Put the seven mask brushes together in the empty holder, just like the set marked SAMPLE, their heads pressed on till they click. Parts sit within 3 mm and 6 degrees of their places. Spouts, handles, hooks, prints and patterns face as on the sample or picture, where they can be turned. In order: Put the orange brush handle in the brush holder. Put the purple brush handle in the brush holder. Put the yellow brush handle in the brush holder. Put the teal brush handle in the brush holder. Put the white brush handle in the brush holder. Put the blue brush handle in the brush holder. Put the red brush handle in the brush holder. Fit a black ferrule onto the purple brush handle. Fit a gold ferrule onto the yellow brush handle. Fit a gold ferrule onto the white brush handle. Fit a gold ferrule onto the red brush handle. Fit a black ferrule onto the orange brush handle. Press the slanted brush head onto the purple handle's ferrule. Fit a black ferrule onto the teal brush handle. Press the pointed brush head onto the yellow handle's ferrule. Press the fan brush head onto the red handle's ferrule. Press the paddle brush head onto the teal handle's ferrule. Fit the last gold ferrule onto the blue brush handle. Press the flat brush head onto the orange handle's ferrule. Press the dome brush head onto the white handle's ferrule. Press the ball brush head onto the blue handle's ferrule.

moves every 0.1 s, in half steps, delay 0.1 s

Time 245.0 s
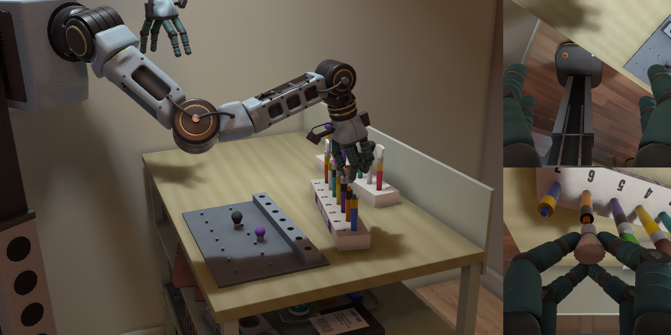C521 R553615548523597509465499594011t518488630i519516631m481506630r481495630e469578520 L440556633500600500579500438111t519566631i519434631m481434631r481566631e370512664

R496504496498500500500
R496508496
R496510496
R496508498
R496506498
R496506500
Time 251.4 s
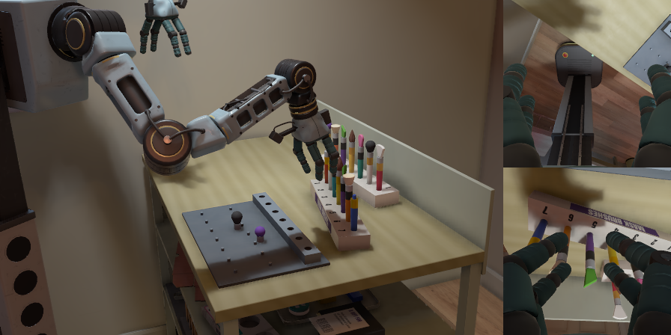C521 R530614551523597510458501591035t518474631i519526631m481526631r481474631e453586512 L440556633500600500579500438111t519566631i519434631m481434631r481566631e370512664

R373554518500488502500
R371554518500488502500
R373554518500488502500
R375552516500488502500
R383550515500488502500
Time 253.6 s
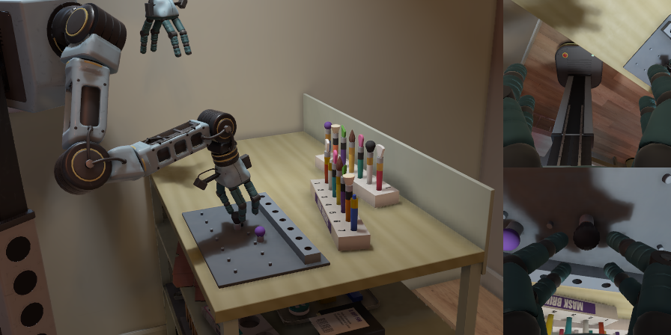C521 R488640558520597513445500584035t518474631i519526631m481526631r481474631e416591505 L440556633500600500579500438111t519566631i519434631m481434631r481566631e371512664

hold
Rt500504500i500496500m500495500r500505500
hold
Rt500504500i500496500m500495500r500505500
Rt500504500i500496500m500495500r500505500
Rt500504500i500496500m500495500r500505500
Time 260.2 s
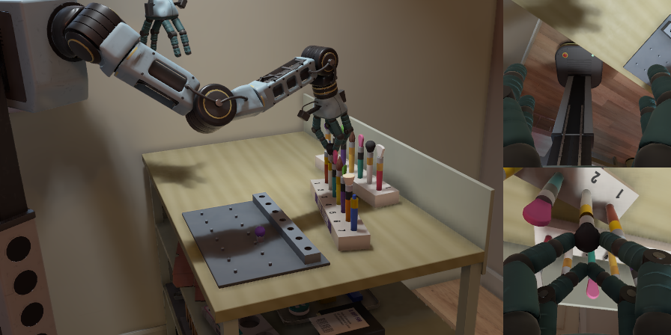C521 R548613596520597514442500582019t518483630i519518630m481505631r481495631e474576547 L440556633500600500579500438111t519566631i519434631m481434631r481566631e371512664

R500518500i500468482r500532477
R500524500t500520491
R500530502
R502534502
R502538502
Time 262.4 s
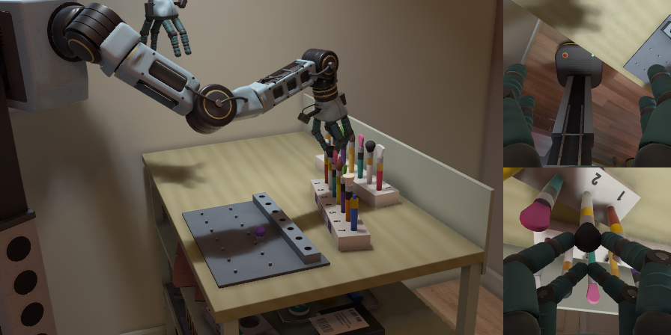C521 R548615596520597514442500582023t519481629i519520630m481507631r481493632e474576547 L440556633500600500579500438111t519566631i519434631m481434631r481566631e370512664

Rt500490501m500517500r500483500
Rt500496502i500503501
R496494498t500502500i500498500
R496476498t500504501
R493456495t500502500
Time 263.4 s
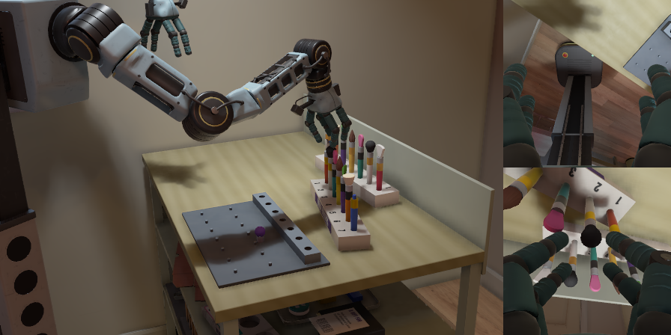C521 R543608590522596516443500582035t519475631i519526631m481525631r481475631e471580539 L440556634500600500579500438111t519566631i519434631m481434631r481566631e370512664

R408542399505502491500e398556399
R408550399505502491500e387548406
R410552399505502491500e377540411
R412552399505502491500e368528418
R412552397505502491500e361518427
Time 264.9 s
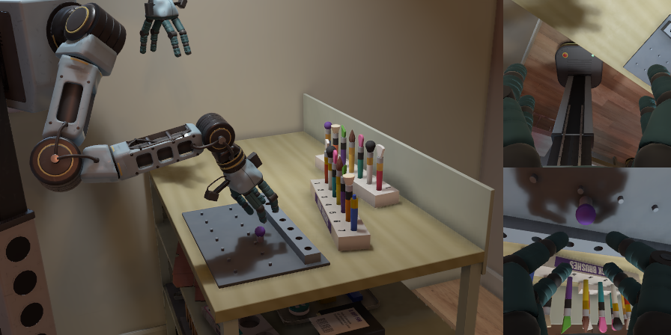C521 R500632540539588525445500584035t519475631i519526631m481525631r481475631e405588503 L440556633500600500579500438111t519566631i519434631m481434631r481566631e371512664

hold
hold
R504514504502500500500t500502500i500497500m500497499r500504499
R511530507t500506498i500491498m500490497r500510497
R511544507t500502499i500497499m500496499r500504499
R506546503t500500501i500500501m500501500r500498500
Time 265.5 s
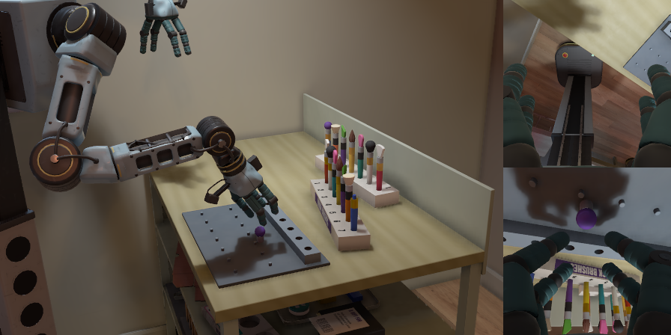C521 R500634541539588526445500584030t519477631i519523631m481523630r481478631e406589503 L440556633500600500579500438111t519566631i519434631m481434631r481566631e371512664

R500534502t500498501i500503501
R498518500m500503501r500496501
Rm500502501
hold
hold
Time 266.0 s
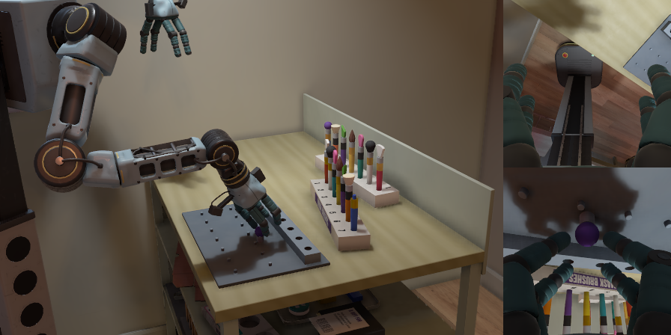C521 R501641541539588526445500584030t519477631i519523631m481523631r481477631e406590504 L440556633500600500579500438111t519566631i519434631m481434631r481566631e371512664

Rt500505500i500496500m500495500r500504500
Rm500495500
Ri500496500m500495500r500505500
Rt500505500i500496500m500495500r500505500
Rt500505500i500496500m500495500r500504500
Ri500496500m500495500r500504500
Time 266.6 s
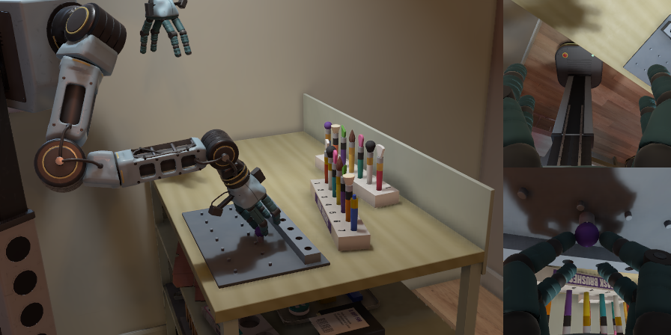C521 R501641541539588526445500584021t519482631i519519631m481518631r481481631e406590505 L440556633500600500579500438111t519566631i519434631m481434631r481566631e371512664

Rt500499500i500501500m500495500r500504500
Rm500495500r500504500
Rm500495500r500504500
Rm500495500r500504500
Rm500495500r500504500
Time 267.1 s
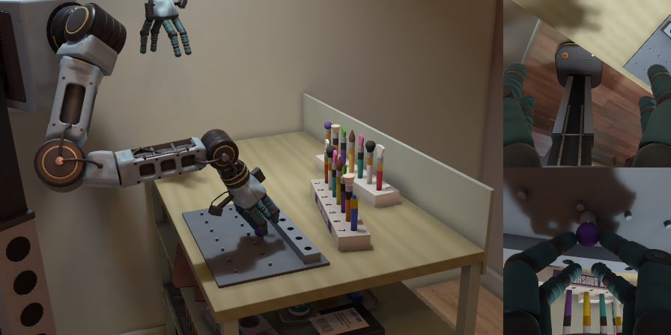C521 R501641541539588526445500584020t519483631i519519631m481511631r481487631e406590505 L440556633500600500579500438111t519566631i519434631m481434631r481566631e371512664

Rm500495500r500504500
Rm500495500r500504500
Rr500504500
Rr500505500
Rt500503499i500496499m500496498r500504498
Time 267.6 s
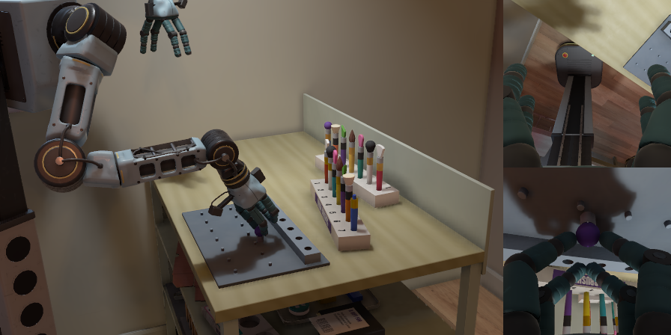C521 R501641541539588526445500584021t519483631i519519631m481506632r481492631e406590505 L440556633500600500579500438111t519566631i519434631m481434631r481566631e371512664

Rt500507498i500490497m500491495r500508496
Rt500505500i500495500m500498499r500503499
Rt500501500i500498500m500496499r500504499
Rt500504499i500493498m500491497r500509497
Rt500506497i500489496m500488494r500512495
Ri500490496
Rt500506497i500489496m500487494r500513494
Rt500506498
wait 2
R498492500
R498476500
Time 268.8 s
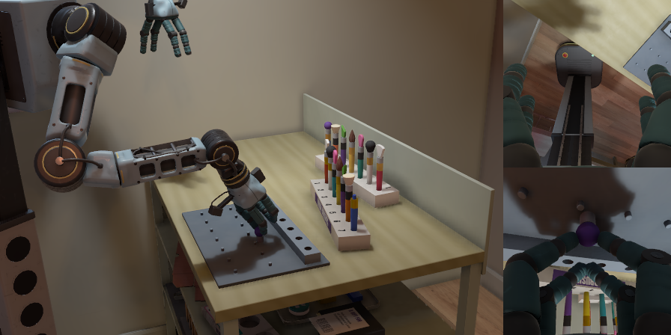C521 R501641541539588526445500584016t519485630i519517631m481504631r481493631e406590505 L440556633500600500579500438111t519566631i519434631m481434631r481566631e371512664

R500456500
R506438499e513498492
R520428496500502500500e527502493
R550430495500504500500
R580436493
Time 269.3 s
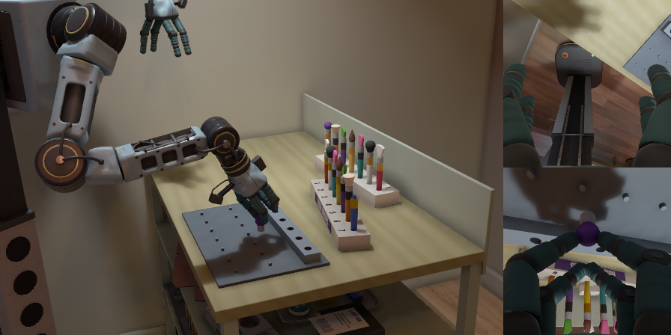C521 R502632541539588526445500584016t519485630i519517631m481504631r481493631e408589503 L440556633500600500579500438111t519566631i519434631m481434631r481566631e371512664

R602442491500506500500
R614444491
R616446489500508498500
R616444491500508498500
R616444489500508498500
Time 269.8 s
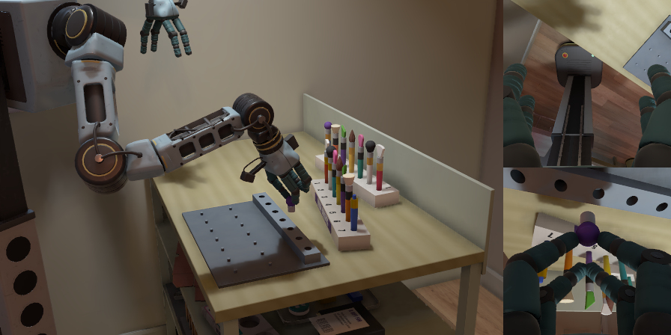C521 R522621540539589525448499585016t519485630i519517631m481504631r481493631e429589503 L440556633500600500579500438111t519566631i519434631m481434631r481566631e371512664

R616446489500508498500
R614450489e609464522
R608456490500506498500
R586474493500506498500
R560492495
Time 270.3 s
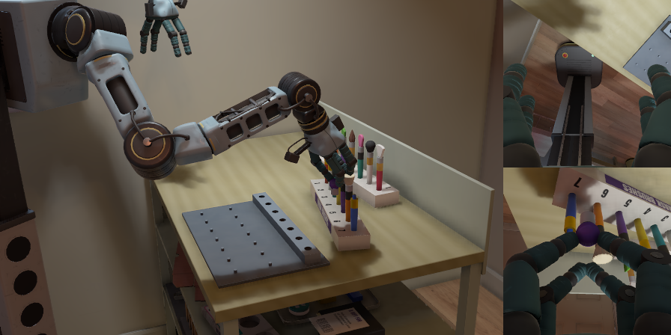C521 R545612538541588523452499588016t519485630i519517631m481504631r481493631e451583506 L440556633500600500579500438111t519566631i519434631m481434631r481566631e370512664

R534502496
hold
hold
hold
hold
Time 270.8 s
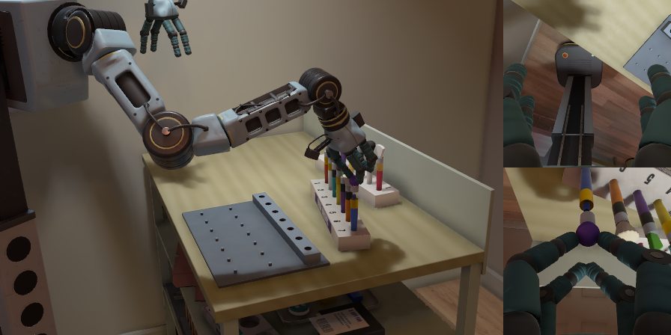C521 R553611537542588522454499589016t519485630i519517631m481504631r481493631e458580508 L440556633500600500579500438111t519566631i519434631m481434631r481566631e370512664

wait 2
R496502498
R494504499
R494504499
R496504498
R498506498
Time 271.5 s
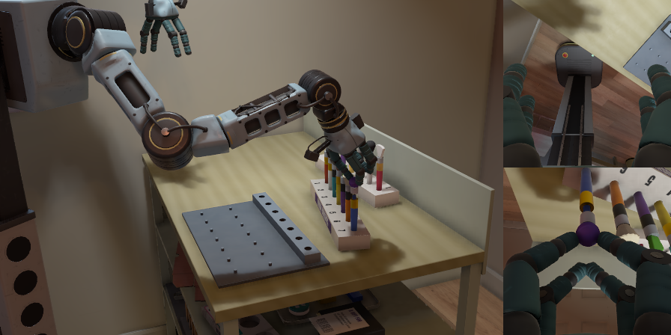C521 R553612537542588522454500589016t519485630i519517631m481504631r481493631e457581508 L440556633500600500579500438111t519566631i519434631m481434631r481566631e370512664

R498506498
R498506500
R496506500
R496504500
R496506498
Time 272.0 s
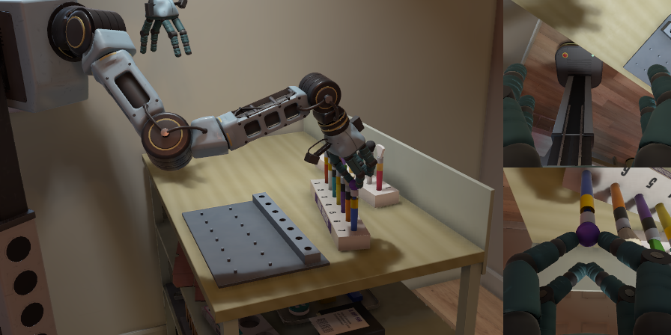C521 R553613537542588522454500589016t519485630i519517631m481504631r481493631e457581508 L440556633500600500579500438111t519566631i519434631m481434631r481566631e370512664

hold
hold
hold
Rt500508497i500486495m500484492r500516492
R498504500t500516493i500475488m500474483r500527484
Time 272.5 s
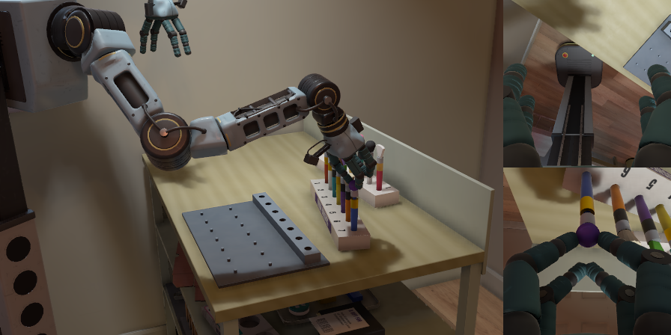C521 R553613537542588522454500589015t518485630i519517631m481504631r481493631e457581508 L440556633500600500579500438111t519566631i519434631m481434631r481566631e370512664

Rt500524488i500464478m500464472r500537473
Rm500464471r500537472
Ri500464478
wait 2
R500506498
R500510498
R500516498
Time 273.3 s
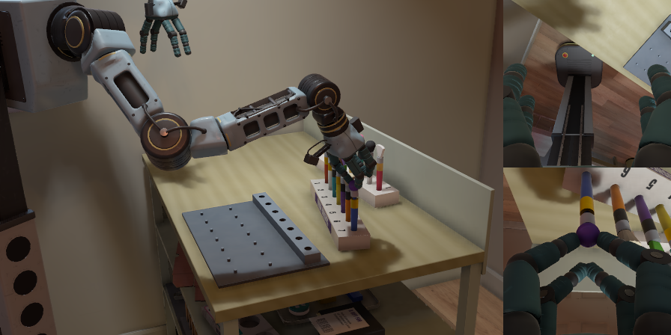C521 R553614537542588522454500589013t518487630i519516630m481504631r481495631e457581508 L440556633500600500579500438111t519566631i519434631m481434631r481566631e370512664

R500520500
R500526500
R502530500
R502534498
R504536498
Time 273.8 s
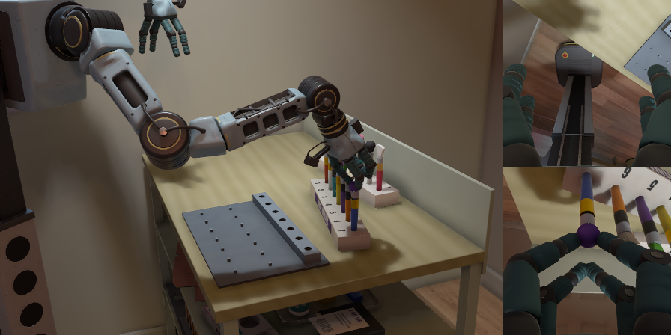C521 R553614537542588522454500589013t518487630i519516630m481504631r481495631e457581508 L439556634500600500579500438111t519566631i519434631m481434631r481566631e371512664

R504540500
R506540499500500500500
hold
R502536498
R500520498
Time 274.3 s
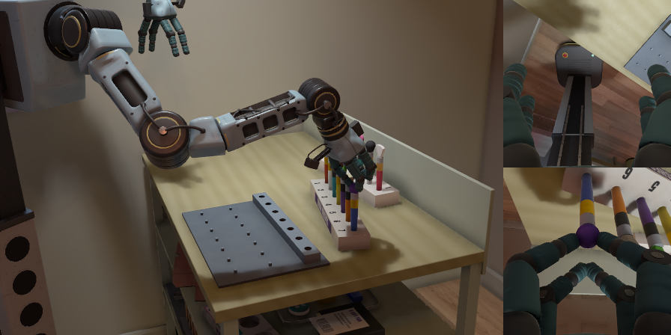C521 R553616537542588522454500589013t517486630i519516630m481504631r481495631e457581509 L438556634500600500579500438111t519566631i519434631m481434631r481566631e371512664

R498504498
R498502498
R498502498
hold
hold
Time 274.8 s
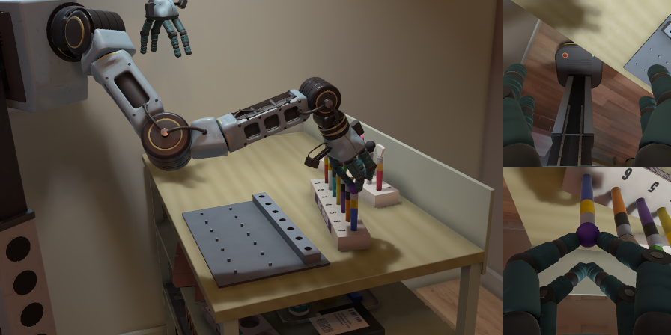C521 R553615537541588522454500589013t518487630i519515630m481504631r481495631e457581508 L440556634500600500579500438111t519566631i519434631m481434631r481566631e371512664

hold
hold
R498498500500500500500
hold
hold
hold
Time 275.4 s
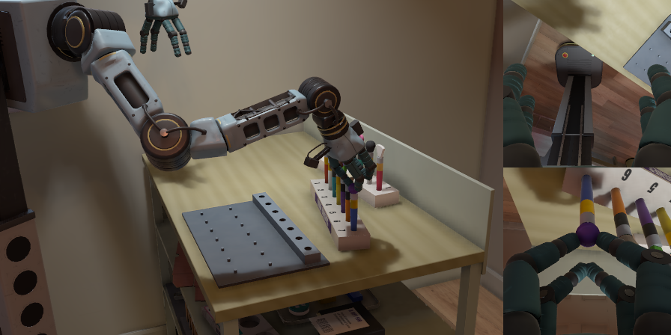C521 R553615537541588522454500589013t518487630i519515630m481504631r481495631e457581508 L440556633500600500579500438111t519566631i519434631m481434631r481566631e370512664

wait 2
Rm500465471r500535472
Rm500466471r500534472
Ri500467480m500467473r500532474
Rt500511496i500483493m500484490r500516490
Rt500499500i500501500m500504500r500496500
Rt500498500i500502500m500507500r500494500
Rt500496500i500504500m500509501r500492501
Rt500490500i500509500m500518500r500482500
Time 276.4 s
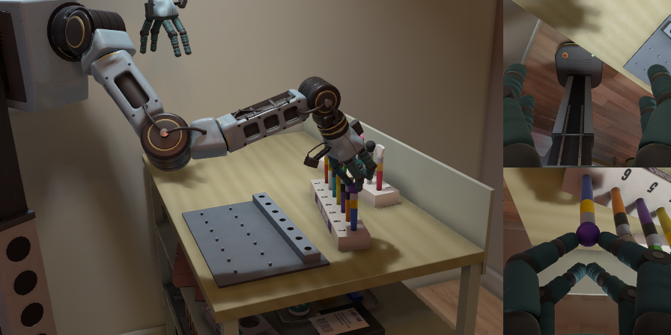C521 R553615537541588522454500589017t518485630i519518630m481507631r481491631e457581508 L440556633500600500579500438111t519566631i519434631m481434631r481566631e370512664

Rt500487500i500512500m500517500
Rt500492501i500507501r500489500
Rt500500501i500500501m500506500
R496486498i500496500m500501500r500499500
R498470498i500496500
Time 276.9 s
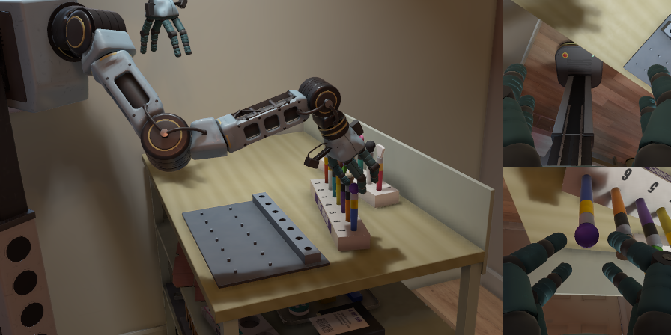C521 R553615537541588522454500589037t518474631i519527631m481525631r481475631e456581508 L440556633500600500579500438111t519566631i519434631m481434631r481566631e370512664

R498456498r500501500
R498448500m500499500
R498456500
Rm500499500r500501500
Rm500499500
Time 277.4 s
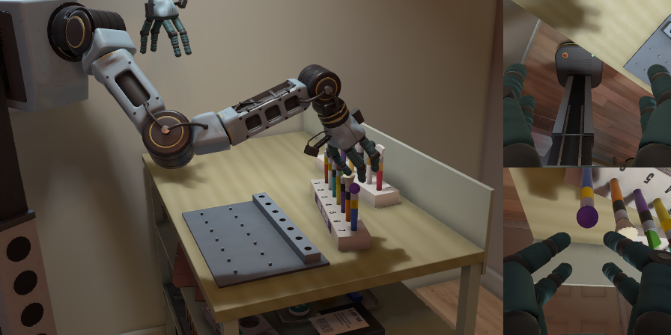C521 R553608537542588522454500589031t518477631i519523631m481524631r481476631e458579507 L440556633500600500579500438111t519566631i519434631m481434631r481566631e370512664

hold
R496496500
hold
Rt501498500i500502500m500501500r500499500
R493492507498504500500t501487500i500514500m500513500r500487500
R484484520498508504500t500475500i500525500m500525500r500475500
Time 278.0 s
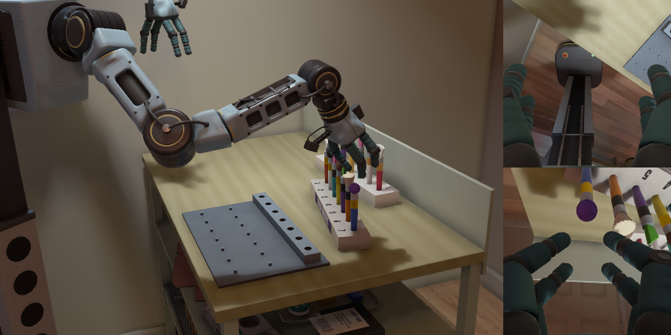C521 R553607537542588522454500589031t518476631i519523631m481524631r481476631e458579507 L440556633500600500579500438111t519566631i519434631m481434631r481566631e370512664

R474470539495514509500t500473500i500527500m500528500r500473500
R464456560493520513500
R456448575492524517500
R451442584494528521500
R447438586494528523500r500498500
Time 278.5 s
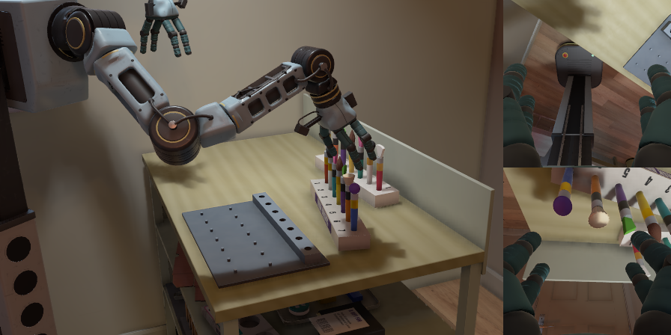C521 R548601545538591515463501593087t519448631i519551631m481552631r481449631e461578508 L440556633500600500579500438111t519566631i519434631m481434631r481566631e370512664

R447436586494530523500e558460534
R447436584494528523500e561444525
R448440580496528521500e560430517
R453448568498524518500e554428512
R464458552498520516500e541436510
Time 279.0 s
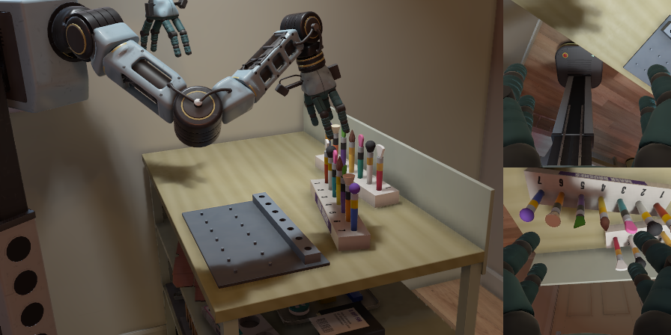C521 R539589562526596504482500598090t519447631i519552631m481553631r481447631e472569514 L440556634500600500579500438111t519566631i519434631m481434631r481566631e370512664

R473472533499514512500e529452507
R484482518
hold
hold
R496498500
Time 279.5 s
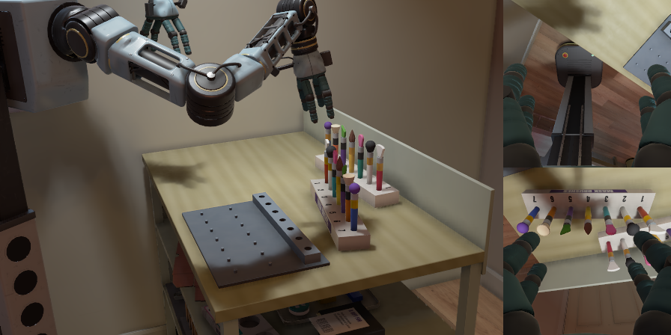C521 R534584569520598501491501600090t519447631i519552631m481553631r481447631e478561515 L440556633500600500579500438111t519566631i519434631m481434631r481566631e370512664

hold
hold
hold
hold
hold
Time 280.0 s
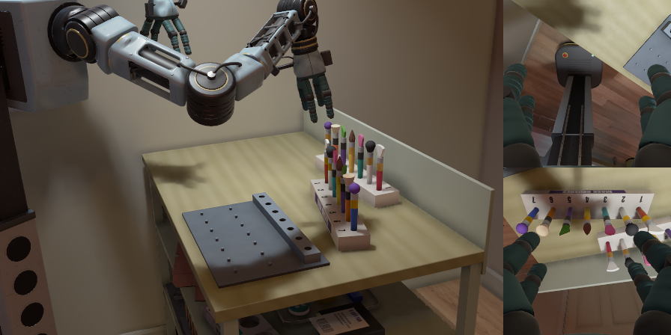C521 R534584569519598501491500600090t519447631i519552631m481553631r481447631e478560515 L440556633500600500579500438111t519566631i519434631m481434631r481566631e370512664

hold
hold
hold
hold
hold
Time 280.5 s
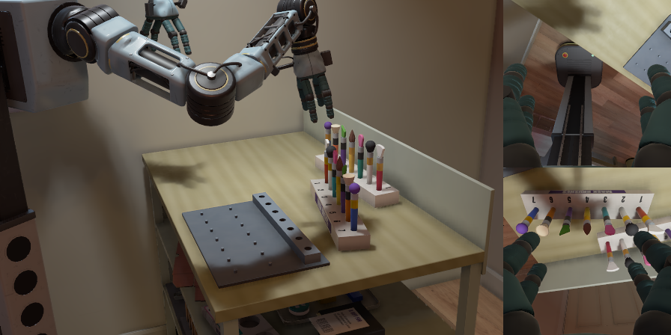C521 R534584569519598501491500600090t519447631i519552631m481553631r481447631e478560515 L440556633500600500579500438111t519566631i519434631m481434631r481566631e370512664

done
